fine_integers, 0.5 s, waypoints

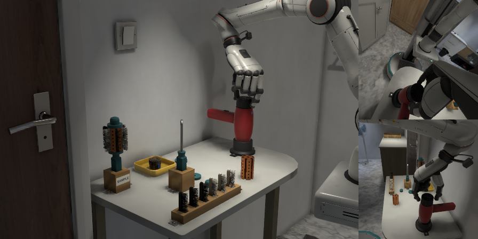R 544 -162 205, 13 -5 -99, -91 39 -14, 41, tips 21 23 177, 22 109 178, 9 62 105, -14 57 92, -30 55 82. Camera -81 1274 546, 52 -82 -26, -85 -53 0
54383,-16161,20476,-16889,25497,-1743,4068,2116,2337,17651,2155,10912,17833,875,6157,10467,-1440,5736,9168,-2995,5489,8249

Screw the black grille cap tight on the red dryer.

54390,-16226,20600,-27327,12919,-810,4073,2137,2323,17651,2121,10953,17755,876,6161,10488,-1440,5736,9368,-2995,5489,8449
